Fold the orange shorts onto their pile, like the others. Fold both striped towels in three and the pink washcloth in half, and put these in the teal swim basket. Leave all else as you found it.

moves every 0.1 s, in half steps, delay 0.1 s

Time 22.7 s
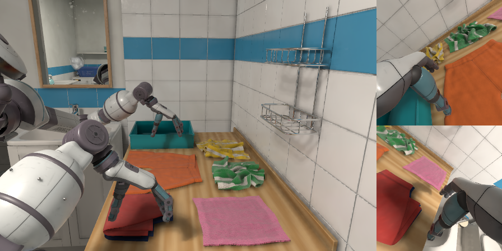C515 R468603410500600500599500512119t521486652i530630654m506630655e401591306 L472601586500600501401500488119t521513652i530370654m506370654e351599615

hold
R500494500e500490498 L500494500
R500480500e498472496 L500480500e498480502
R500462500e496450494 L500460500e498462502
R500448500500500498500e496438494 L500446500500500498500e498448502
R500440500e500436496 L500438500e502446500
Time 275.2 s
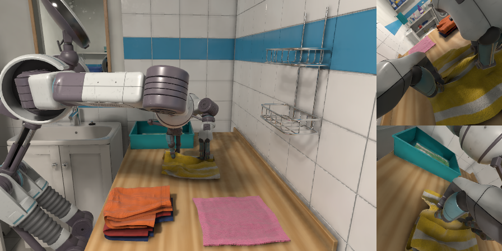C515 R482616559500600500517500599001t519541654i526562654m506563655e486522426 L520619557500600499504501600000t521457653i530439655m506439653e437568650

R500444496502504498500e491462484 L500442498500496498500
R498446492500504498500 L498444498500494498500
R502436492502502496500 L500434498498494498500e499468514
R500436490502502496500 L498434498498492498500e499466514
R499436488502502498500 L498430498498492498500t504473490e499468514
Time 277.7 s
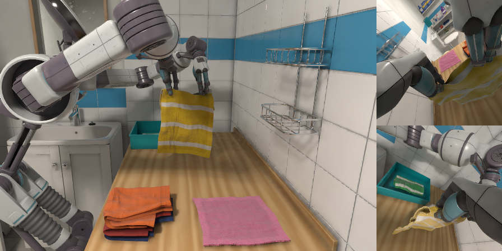C515 R479539567514599510526487596001t520541654i529562654m506563655e473481421 L517541572513599493482509598000t520457653i530438655m506439653e431534666

R499474518 L497472518500498500500
R497480512500502498500 L497482514
hold
R500498502 L500498502
hold
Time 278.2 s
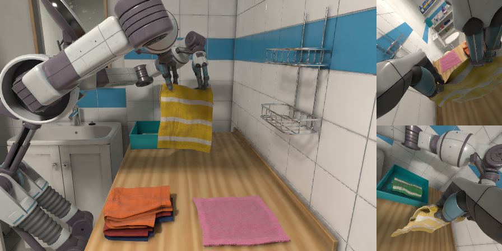C515 R479535570515598510527486595001t520541654i529562654m506563655e473477425 L517536575513599493481510598000t520457653i530438655m506439653e429532667

hold
hold
hold
hold
L500500500498500498500
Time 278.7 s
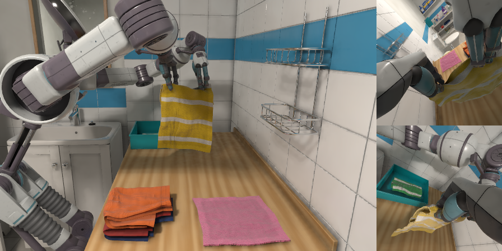C515 R479535570515598510527486595001t520541654i529562654m506563655e473478425 L517536575513599493481509598000t520457653i530438655m506439653e430532667

L500500500
L500500500500500500500
hold
L500500500
hold
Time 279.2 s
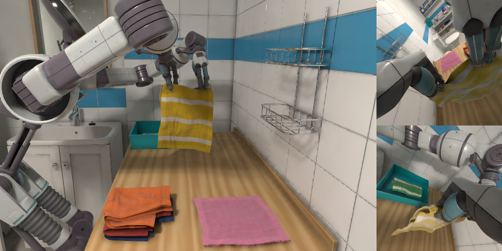C515 R479535570515598510527486595001t520541654i529562654m506563655e473478425 L517536575514599493481510598000t520457653i530438655m506439653e429532667

hold
hold
hold
hold
hold
